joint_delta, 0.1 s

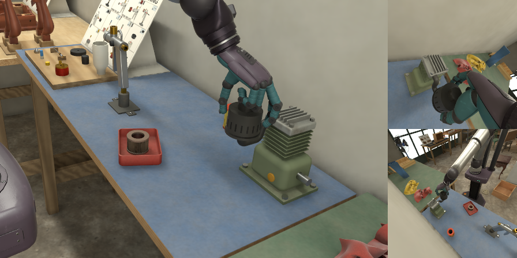R joints -30 28 -39 99 -21 40 72, 558 -95 168, -2 1 -100, 48 -88 -1, 76, tips 15 2 124, 24 92 126, 6 92 126, -10 40 66, -21 40 59. Torso joints 647. Camera 11 -554 507, 59 65 -48, 77 -63 8

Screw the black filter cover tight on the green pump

R643420631570526329194499t500500500i500501500m500500500r500500500l500500500
